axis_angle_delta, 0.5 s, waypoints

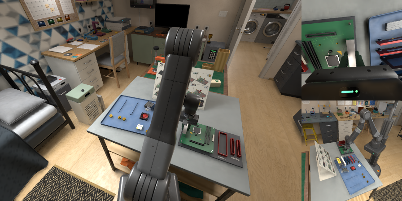R 446 -237 51, 0 0 -100, 41 91 0, 22. Base. Camera -84 -3 744, 76 -2 -65, -3 -100 0

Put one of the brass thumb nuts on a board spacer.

position: 0.0 0.0 0.4; rotation: 0.32 0.79 0.53 0.1; gripper: 3.4
base: 0.0 0.0 0.0
